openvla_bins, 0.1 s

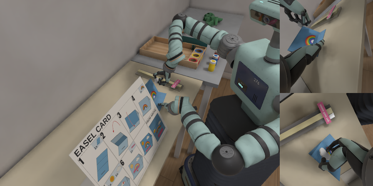R 86 -69 1060, -78 24 57, 52 75 40, 12, tips 14 22 91, 15 55 91, 5 38 53. L 148 125 1001, 0 76 65, 41 59 -69, 25, tips 46 -87 62, 22 -121 82, 4 -129 86. Base. Camera 737, 0 -76 -65

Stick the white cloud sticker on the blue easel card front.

127 131 130 129 125 130 0 128 128 128 128 128 128 128 128 128 128 128 128 128 128 128 31 128 128 128 128 128 128 128 128 128 128 128 128
